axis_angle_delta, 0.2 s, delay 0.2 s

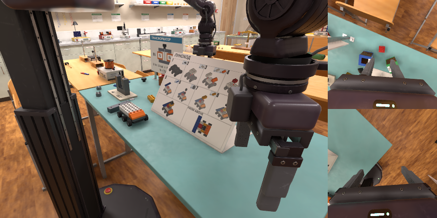R 458 -302 211, 0 0 -100, 0 -100 0, 110. L 442 486 161, -1 0 -100, 87 -49 -1, 46. Base. Camera 359 -521 402, -12 89 -44, 99 12 -2

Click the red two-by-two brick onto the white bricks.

right position: 0.0 0.0 0.0; rotation: 0.93 -0.34 -0.13 0.1
left position: 0.1 -0.1 -9.0; rotation: 0.62 -0.78 -0.04 0.6
base: 0.0 0.0 0.0
